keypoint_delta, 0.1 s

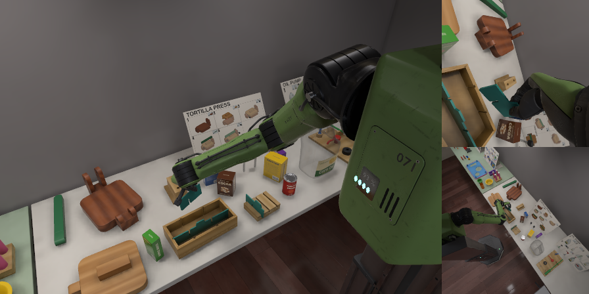R -126 735 758, 40 84 36, -76 9 65, 0, tips 15 39 125, 24 53 126, 6 55 124, -10 41 61. Base. Camera 1668, -2 59 81, 100 3 0

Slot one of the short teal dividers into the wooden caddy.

R499517491472505519475505506t501507499i500496499m500497499r500500500 B500500500
